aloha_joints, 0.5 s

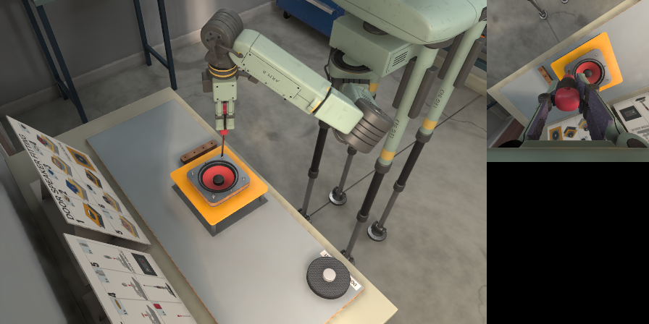R joints -49 112 59 97 59 113 149, 643 -46 242, -2 -5 -100, 50 87 -5, 28. Torso joints 605. Base. Camera 1057 568 921, -40 -52 -75, -79 61 0
[-0.858, 1.960, 1.031, 1.685, 1.029, 1.978, 2.595, 0.24, 0.605, 0.000, 0.000, 0.000]

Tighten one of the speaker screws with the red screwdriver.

[-0.979, 2.093, 1.107, 1.694, 0.901, 1.806, 1.590, 0.16, 0.606, 0.000, 0.000, 0.000]
